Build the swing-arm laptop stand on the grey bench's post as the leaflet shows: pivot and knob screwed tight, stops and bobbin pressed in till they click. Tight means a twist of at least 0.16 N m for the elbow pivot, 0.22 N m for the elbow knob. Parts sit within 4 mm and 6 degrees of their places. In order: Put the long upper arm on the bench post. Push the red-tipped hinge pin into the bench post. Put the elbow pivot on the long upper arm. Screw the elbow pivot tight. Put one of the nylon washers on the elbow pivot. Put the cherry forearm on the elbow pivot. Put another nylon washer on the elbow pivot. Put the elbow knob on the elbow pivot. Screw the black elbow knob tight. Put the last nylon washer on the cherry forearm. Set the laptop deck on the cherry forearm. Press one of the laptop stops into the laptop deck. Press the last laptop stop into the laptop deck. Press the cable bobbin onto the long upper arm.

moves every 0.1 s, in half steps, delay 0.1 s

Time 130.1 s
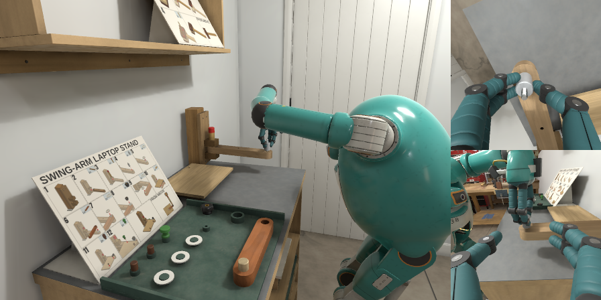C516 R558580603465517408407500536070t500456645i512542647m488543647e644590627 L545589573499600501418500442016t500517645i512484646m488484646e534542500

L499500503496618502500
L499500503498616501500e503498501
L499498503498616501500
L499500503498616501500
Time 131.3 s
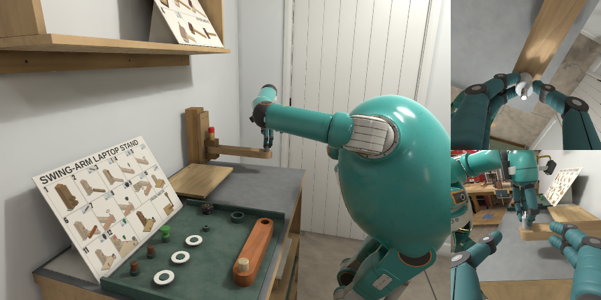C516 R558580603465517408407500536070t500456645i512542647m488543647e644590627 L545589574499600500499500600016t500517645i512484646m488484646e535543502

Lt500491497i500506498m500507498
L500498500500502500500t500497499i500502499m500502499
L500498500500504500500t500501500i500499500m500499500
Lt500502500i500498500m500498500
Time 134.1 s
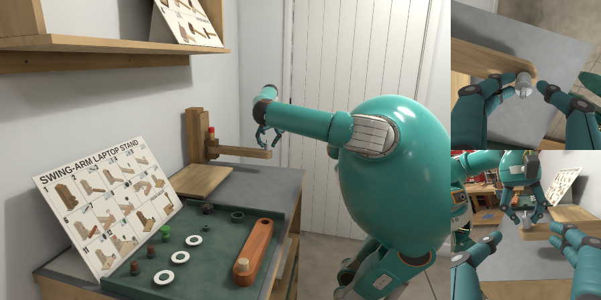C516 R558580603465517408407500536070t500456645i512542647m488543647e644590627 L546589573499600501600501497031t500524645i512477646m488477646e534540501

L497500503504382498500t500489500i500511500
L498502501502382499500t500499500i500501500m500501500e501496502
L498500501502392499500t500499498i500500499m500502498
L501502502502430499500t500493496i500504497m500505496
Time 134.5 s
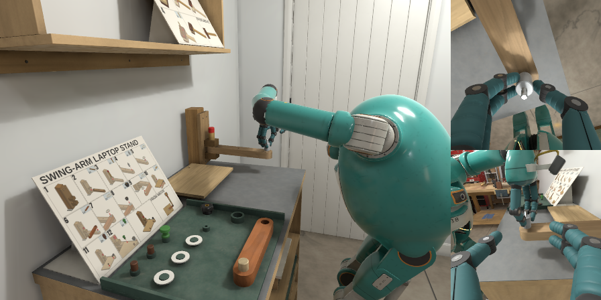C516 R558581603465517408407500536070t500456645i512542647m488543647e644590627 L546589574499600501559500581019t500519645i512482647m488482647e535539501

L501500502500472500500t500489496i500507497m500508497
L500498500500498500500t500491496
L500498500500516500500t500492497
L502498499500556500500t500494498i500505499m500506498
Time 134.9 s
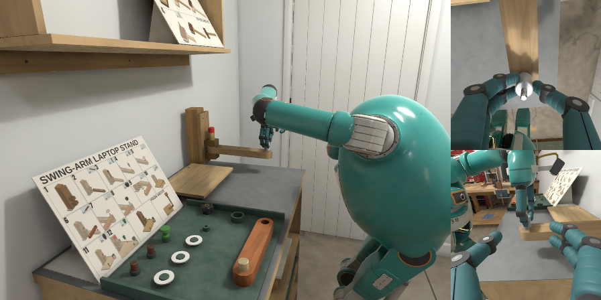C516 R558580603465517408407500536070t500456645i512542647m488543647e644590627 L546589574499600501551500586016t500517644i512484646m488483646e535539501

L502498499498594501500
L501498497498614501500e499498498
L503500497498616501500
L501500497498616501500t500492497i500506498m500507498
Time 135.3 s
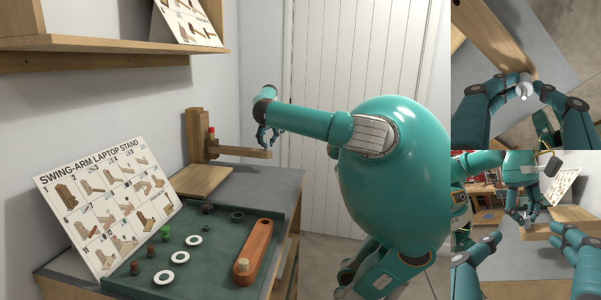C516 R558580603465517408407499536070t500456645i512542647m488543647e644590627 L546589574499600501597501523017t500517644i512484646m488483646e534540501

L501500497496618502500t500490496i500507497m500508497
L501498497496616502500i500508497m500509497
L501498497498618501500t500489496e497498499
L499498498497616499500
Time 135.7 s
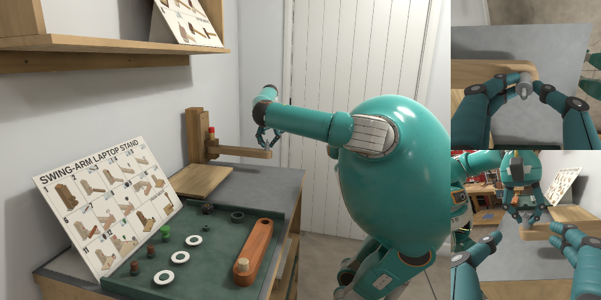C516 R558580603465517408407500536070t500456645i512542647m488543647e644590627 L546590573499600501580502439016t500517644i512484646m488483646e534541500

L499498498498616501500
L499500498498618501500
L497500499496616502500e500498500
L497498499496616502500
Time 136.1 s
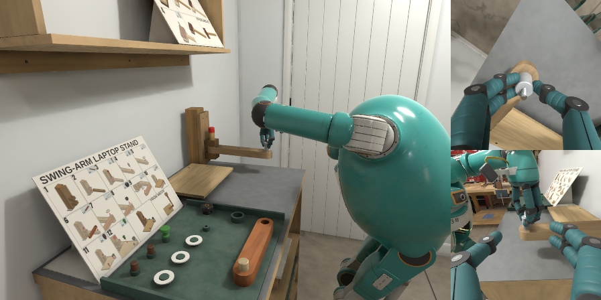C516 R558580603465517408407500536070t500456645i512542647m488543647e644590627 L546590573499600501515501401016t500516644i512484646m488483646e534542500

L497498499498616501500
L498500501497616499500
L498500501496618502500e503498501
L498498501496616502500
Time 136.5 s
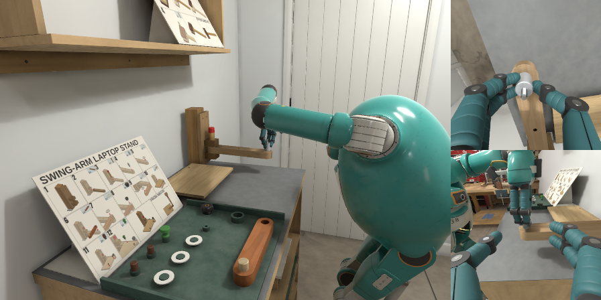C516 R558580603465517408407500536070t500456645i512542647m488543647e644590627 L545590573499600501426500433016t500517644i512484646m488483646e534542500

L499498503498618501500
L499502503498618501500
L499500503498616501500
L499498503496616502500e503494503
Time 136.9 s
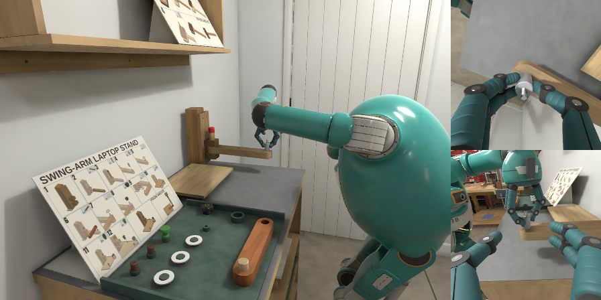C516 R558580603465517408407500536070t500456645i512542647m488543647e644590627 L545590573499600501401499515016t500516644i512484646m488483646e534543501

L501498502496616502500
L501498502498616501500
L501500502498616501500
L501500502498618501500
